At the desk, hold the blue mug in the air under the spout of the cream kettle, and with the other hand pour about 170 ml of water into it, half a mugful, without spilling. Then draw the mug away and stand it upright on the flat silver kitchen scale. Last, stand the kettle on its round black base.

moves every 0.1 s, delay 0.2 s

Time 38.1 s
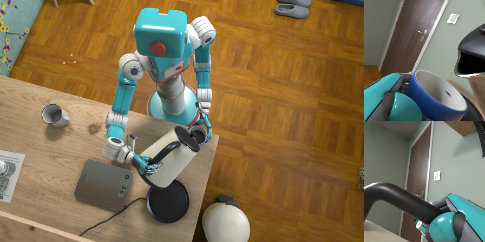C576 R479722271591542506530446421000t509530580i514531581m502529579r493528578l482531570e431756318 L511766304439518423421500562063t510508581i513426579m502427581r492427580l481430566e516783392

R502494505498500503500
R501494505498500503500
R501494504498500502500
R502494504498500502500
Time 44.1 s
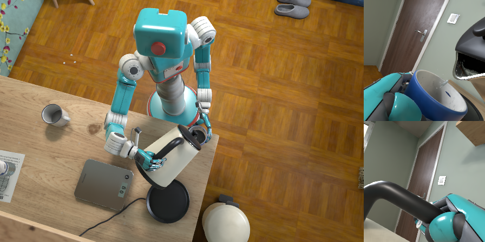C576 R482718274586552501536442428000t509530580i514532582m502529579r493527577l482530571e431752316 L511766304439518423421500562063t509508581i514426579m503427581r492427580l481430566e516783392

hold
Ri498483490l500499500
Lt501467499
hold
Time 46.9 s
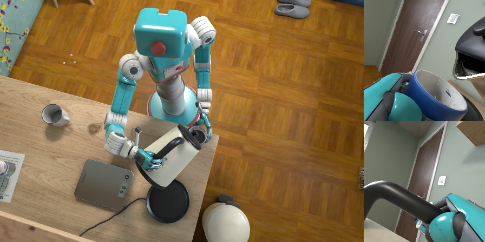C576 R482718274585552501537441428000t509530580i514532582m502529579r493527577l482530571e431752316 L511766304439518423421500562063t510509581i513426579m503427581r491428580l481430566e516783392

R501495504498500502500
R502495504498500502500
R502495504499499502500
R502495504499499502500
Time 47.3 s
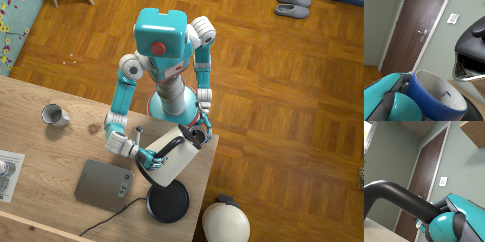C576 R483717275584554500539441430000t509530580i514532582m502529579r493527577l482530570e431751315 L511766304439518423421500562063t510509581i513426579m503427581r491428580l481430566e516783392

R501495504499499502500
R501495504499500502500
Ri498482489l500499500
hold
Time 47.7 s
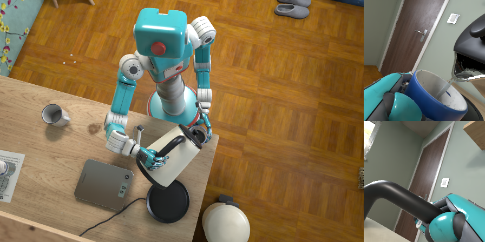C576 R484716275583556500541440431000t509530580i514532582m502529579r493527577l482530570e431751315 L511766304439518423421500562063t510509581i513426579m503427581r491428580l481430566e516783392

R499497503500500501500
hold
Lt498466499i501516504r502516503
hold
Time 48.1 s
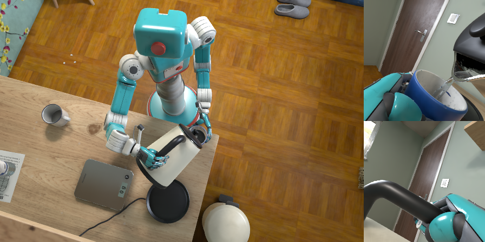C576 R484716275583556500541440431000t509530580i514531582m502529579r493527577l482530571e431750314 L511766304439518423421500562063t510509581i513426579m503427581r491428580l481430566e516783392

hold
hold
hold
hold
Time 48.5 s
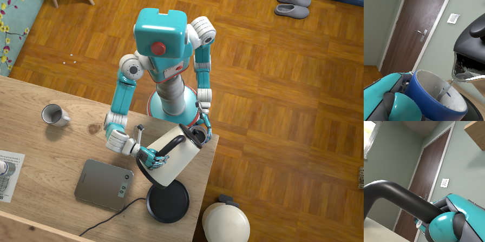C576 R484716276583556500541440431000t509530580i514531582m502529579r493527577l482530571e431750315 L511766304439518423421500562063t509509581i514426579m503427581r492427580l481430566e516783392

hold
hold
hold
Lt501467499i500516504m500515502r501517503
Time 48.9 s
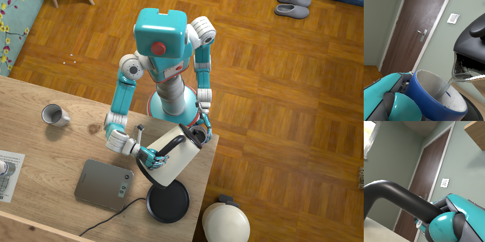C576 R484716275583556500541440431000t509530580i514531582m502529579r493527577l482530571e431750315 L511766304439518423421500562063t509508581i514426579m503427581r492427580l481430566e516783392

hold
hold
hold
hold
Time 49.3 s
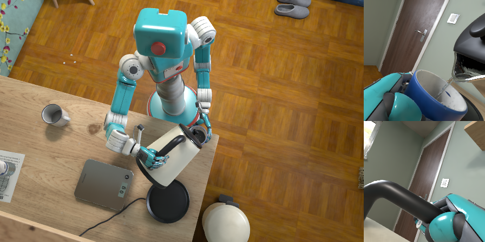C576 R484716276583556500541440431000t509530580i514531582m502529579r493527577l482530571e431750315 L511766304439518423421500562063t509508581i513426579m502426581r491427580l481430566e516783392

hold
hold
hold
hold
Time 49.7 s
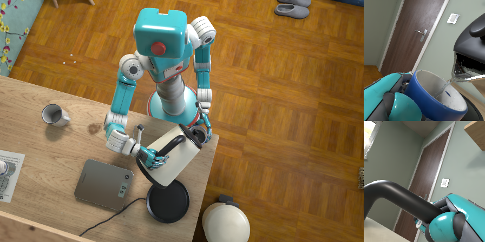C576 R484716276583556500541440431000t509530580i514531582m502529579r493527577l482530571e431750315 L511766304439518423421500562063t510508581i513426579m502426581r491427580l481430566e516783392

hold
hold
hold
hold
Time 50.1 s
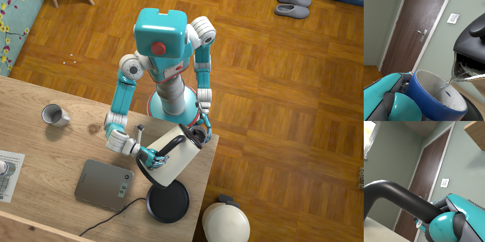C576 R484716275583556500541440431000t509530580i514531582m502529579r493527577l482530571e431750315 L511766304439518423421500562063t510508581i513426579m502426581r491427580l481430566e516783392

hold
hold
hold
hold
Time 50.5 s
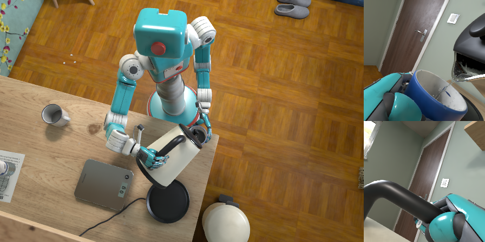C576 R484716276583556500541440431000t509530580i514531582m502529579r493527577l482530571e431750315 L511766304439518423421500562063t510508581i513426579m502426581r491427580l481430566e516783392

hold
hold
Li500516504m502516501
hold
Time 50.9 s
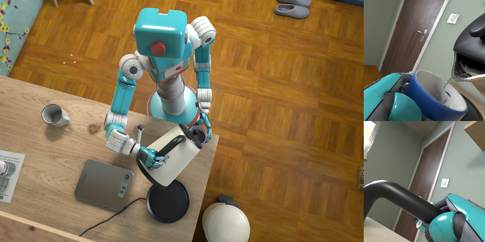C576 R484716276583556500541440431000t509530580i514531582m502529579r493527577l482530571e431750315 L511766304439518423421500562063t510508581i513426579m502426581r491427580l481430566e516783392

hold
hold
hold
hold
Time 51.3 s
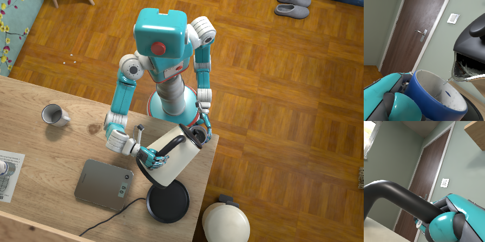C576 R484716275583556500541440431000t509530580i514531582m502529579r493527577l482530571e431750315 L511766304439518423421500562063t510508581i513426579m502427581r491427580l481430566e516783392

hold
hold
hold
hold
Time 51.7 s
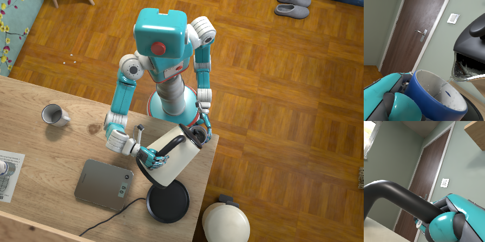C576 R484716276583556500541440431000t509530580i514531582m502529579r493527577l482530571e431750315 L511766304439518423421500562063t510508581i513426579m502427581r491427580l481430566e516783392

hold
hold
hold
hold
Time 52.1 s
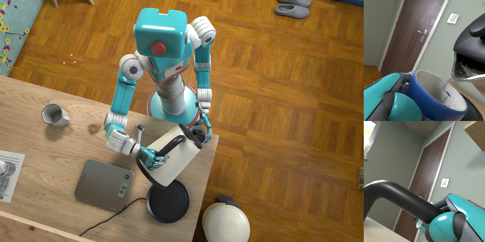C576 R484716276583556500541440431000t509530580i514531582m502529579r493527577l482530571e431750315 L511766304439518423421500562063t510508581i513426579m502427581r491427580l481430566e516783392

hold
hold
hold
hold
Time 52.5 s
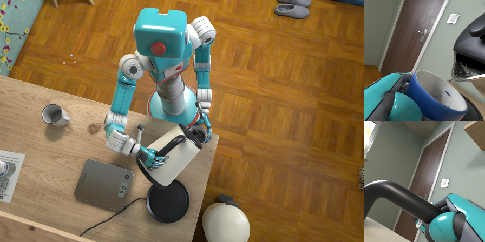C576 R484716276583556500541440431000t509530580i514531582m502529579r493527577l482530571e431750315 L511766304439518423421500562063t510508581i513426579m502427581r491427580l481430566e516783392

hold
hold
hold
hold
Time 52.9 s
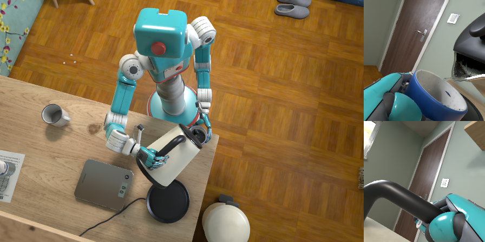C576 R484716276583556500541440431000t509530580i514531582m502529579r493527577l482530571e431750315 L511766304439518423421500562063t510508581i513426579m502427581r491427580l481430566e516783392

hold
hold
hold
hold
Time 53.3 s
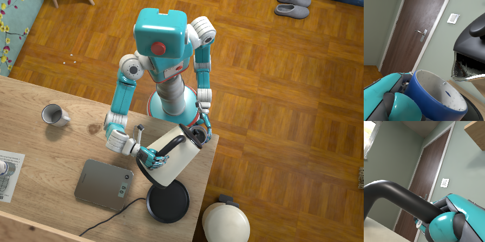C576 R484716276583556500541440431000t509530580i514531582m502529579r493527577l482530571e431750315 L511766304439518423421500562063t510508581i513426579m502427581r491427580l481430566e516783392

hold
hold
hold
hold
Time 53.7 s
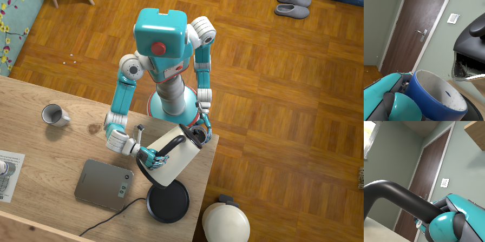C576 R484716276583556500541440431000t509530580i514531582m502529579r493527577l482530571e431750315 L511766304439518423421500562063t510508581i513426579m502427581r491427580l481430566e516783392

hold
hold
hold
hold
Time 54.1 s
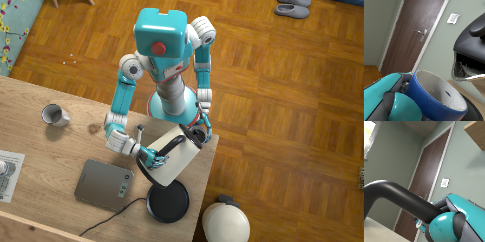C576 R484716276583556500541440431000t509530580i514531582m502529579r493527577l482530571e431750315 L511766304439518423421500562063t510508581i513426579m502427581r491427580l481430566e516783392

hold
hold
hold
hold
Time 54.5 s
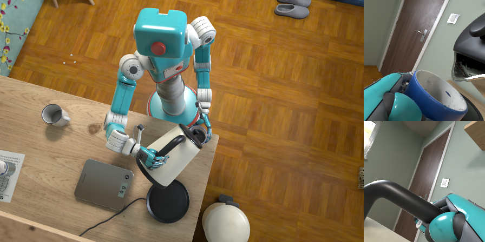C576 R484716275583556500541440431000t509530580i514531582m502529579r493527577l482530571e431750315 L511766304439518423421500562063t510508581i513426579m502427581r491427580l481430566e516783392

hold
hold
hold
R499496503499500502500
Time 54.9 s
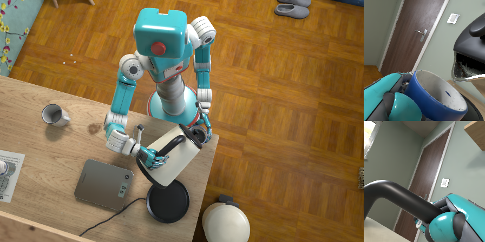C576 R484716276583556500541440431000t509530580i514531582m502529579r493527577l482530571e431750315 L511766304439518423421500562063t510508581i513426579m502427581r491427580l481430566e516783392

R499496503499500503500
R499496504499500503500
R499496504499500503500
R498496504499500503500
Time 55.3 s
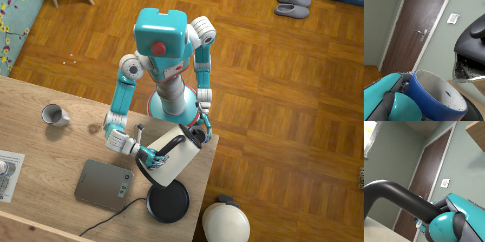C576 R484716276582558499542440432000t509530579i514531582m502529579r493527577l482530571e431750314 L511766304439518423421500562063t510508581i513426579m502427581r491427580l481430566e516783392

R498496504
hold
hold
hold
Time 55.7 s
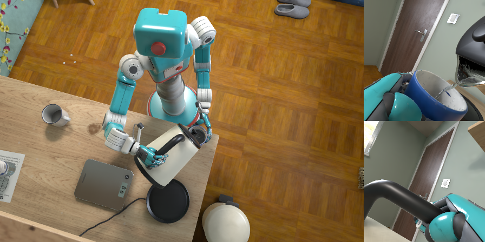C576 R484716276580560499543440432000t509530579i514531582m502529579r493527577l482530571e430749314 L511766304439518423421500562063t510508581i513426579m502427581r491427580l481430566e516783392

hold
hold
hold
hold
